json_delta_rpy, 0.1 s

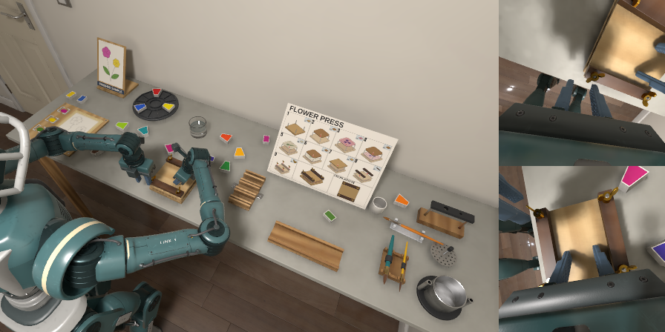R 502 -144 59, 1 49 -87, 100 -1 0, 41. L 416 -42 81, 3 1 -100, 17 -99 0, 32. Base. Camera -47 -657 1046, 58 24 -78, 43 -90 4

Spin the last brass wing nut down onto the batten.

{"left": {"position": {"x": 0.0, "y": 1.6, "z": -0.4}}}
